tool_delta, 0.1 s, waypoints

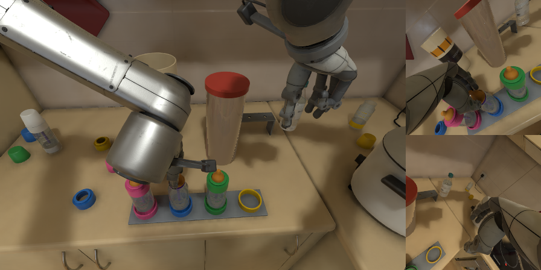R 184 219 300, -1 100 -1, 88 1 47, 59, tips 12 13 134, 26 88 136, 7 89 135, -11 44 71. L -66 392 286, 0 100 0, 5 0 -100, 27, tips 15 -28 135, 26 -71 136, 7 -71 136, -11 -44 70. Base. Head -13 42. Camera 546, 0 67 74, 100 0 0

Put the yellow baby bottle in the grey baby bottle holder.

R516599529499500499499t500500500i500500500m500500500r500500498 L500500460500501500518t499509499i500490499m500490499r500500500 B500500501 E501500
